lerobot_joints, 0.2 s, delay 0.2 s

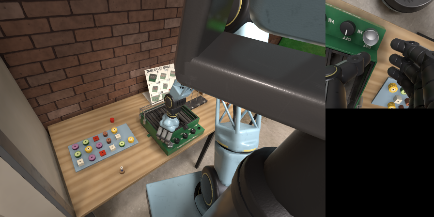R joints 12 28 17 136 -17 20 -112, 486 35 158, -4 4 -100, -65 76 6, 34, tips 0 -29 176, 30 27 178, 0 28 178, -30 28 178. Torso joints 596. Base. Camera -72 294 947, 69 -26 -68, -27 -96 9
{"j1.pos": 12.3, "j2.pos": 27.8, "j3.pos": 17.2, "j4.pos": 136.5, "j5.pos": -16.6, "j6.pos": 19.9, "j7.pos": -111.7, "grip.pos": 22, "thumb_x.pos": 0.0, "thumb_y.pos": -29.4, "thumb_z.pos": 176.0, "index_x.pos": 30.3, "index_y.pos": 27.4, "index_z.pos": 177.8, "middle_x.pos": 0.0, "middle_y.pos": 28.0, "middle_z.pos": 178.0, "ring_x.pos": -30.3, "ring_y.pos": 27.9, "ring_z.pos": 177.9, "t1.pos": 596.3, "forward.pos": 0.0, "left.pos": 0.0, "turn_left.pos": 0.0}

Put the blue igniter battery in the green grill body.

{"j1.pos": 4.7, "j2.pos": 29.2, "j3.pos": 25.7, "j4.pos": 137.8, "j5.pos": -29.7, "j6.pos": 19.4, "j7.pos": -83.8, "grip.pos": 23, "thumb_x.pos": 0.0, "thumb_y.pos": -29.9, "thumb_z.pos": 176.1, "index_x.pos": 30.3, "index_y.pos": 27.3, "index_z.pos": 177.8, "middle_x.pos": 0.0, "middle_y.pos": 27.9, "middle_z.pos": 178.0, "ring_x.pos": -30.3, "ring_y.pos": 27.7, "ring_z.pos": 178.0, "t1.pos": 596.8, "forward.pos": -0.1, "left.pos": 0.0, "turn_left.pos": 0.0}
